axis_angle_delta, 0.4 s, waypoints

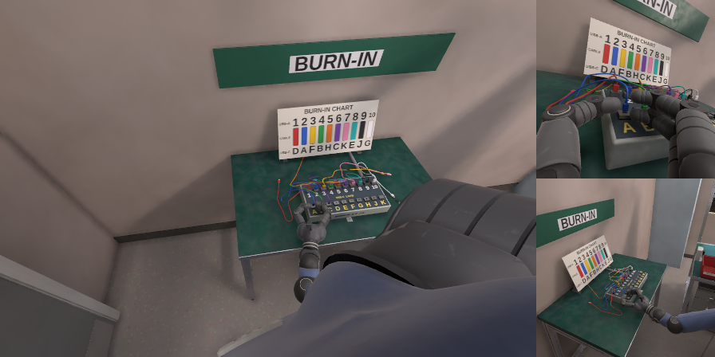R 484 -540 80, 71 -70 2, -69 -70 17, 13, tips 0 -19 158, 15 16 160, -15 18 160. Base. Head -35 50. Camera 114 -49 953, 53 -37 -77, -57 -82 0

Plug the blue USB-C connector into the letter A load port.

position: 0.0 -0.2 1.3; rotation: 0.76 0.50 0.42 6.0; gripper: 1.4; thumb: 0.0 0.0 0.0; index: 0.0 0.0 0.0; middle: 0.0 0.0 0.0
base: 0.0 0.0 0.0
head: 0.1 -0.1
